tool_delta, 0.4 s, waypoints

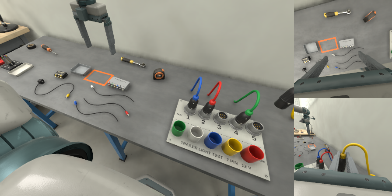R 479 271 270, -44 14 89, 90 3 44, 24. L -211 292 537, 0 100 0, 89 0 -45, 128. Base. Camera 538, 0 77 64, 100 0 0

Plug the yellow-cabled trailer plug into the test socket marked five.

R396490492503506496476 L500500500500500500500 B500500500
